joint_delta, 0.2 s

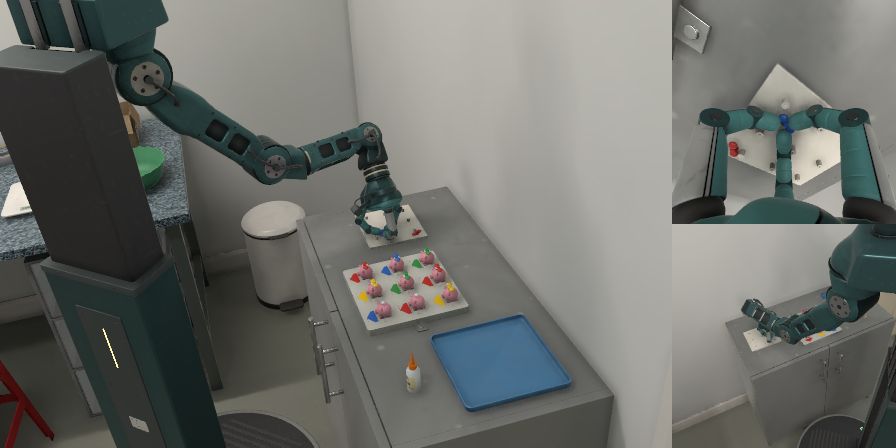R joints 29 34 54 -39 -97 -79, 452 -289 5, 0 0 -100, 68 73 0, 12, tips 0 -14 135, 13 8 135, -12 7 135. Torso joints 706. Base. Camera -816 -923 943, 72 44 -53, 46 -88 -11

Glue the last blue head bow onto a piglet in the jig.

R500500497500501501497t500501500i498499500m502499499 B500500500
